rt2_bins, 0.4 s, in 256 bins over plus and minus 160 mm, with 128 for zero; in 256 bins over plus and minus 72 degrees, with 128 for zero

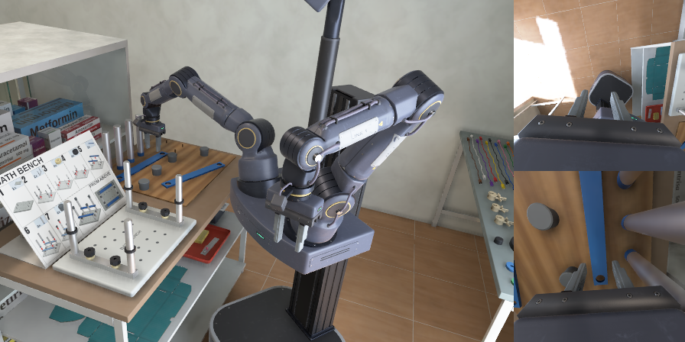R 241 -758 792, 0 0 -100, 53 -84 0, 48. L 296 338 1064, 0 0 -100, 43 -90 0, 42. Base. Camera 765 898 1618, -48 -74 -47, -86 51 8

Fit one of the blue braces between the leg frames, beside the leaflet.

0 129 130 96 128 128 128 144 128 128 128 128 128 128 158 128 128 128
